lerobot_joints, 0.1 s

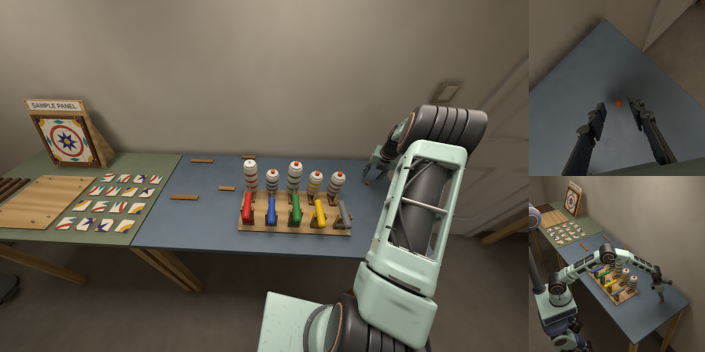R joints 16 52 -6 72 7 38 -3, 690 -234 69, 29 -11 -95, -36 -93 0, 46. Torso joints 397. Base. Camera -1 151 675, 68 14 -72, 21 -98 0
{"j1.pos": 15.7, "j2.pos": 52.4, "j3.pos": -6.2, "j4.pos": 72.4, "j5.pos": 7.1, "j6.pos": 37.5, "j7.pos": -2.5, "grip.pos": 34, "t1.pos": 397.4, "forward.pos": 0.0, "left.pos": 0.0, "turn_left.pos": 0.0}

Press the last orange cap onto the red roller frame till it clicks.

{"j1.pos": 15.6, "j2.pos": 52.2, "j3.pos": -6.3, "j4.pos": 72.6, "j5.pos": 7.0, "j6.pos": 37.3, "j7.pos": -2.4, "grip.pos": 34, "t1.pos": 397.4, "forward.pos": -0.2, "left.pos": -0.2, "turn_left.pos": 0.0}
